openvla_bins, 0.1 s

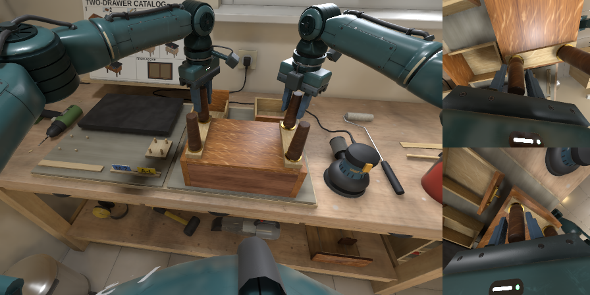R 195 -102 560, 0 71 71, 65 54 -53, 39. L -52 -125 582, 0 71 71, -54 59 -59, 39. Base. Head 8 45. Camera 540, 0 -71 -71

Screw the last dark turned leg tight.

128 128 128 128 96 96 89 128 128 128 128 96 96 90 128 128 128 128 128
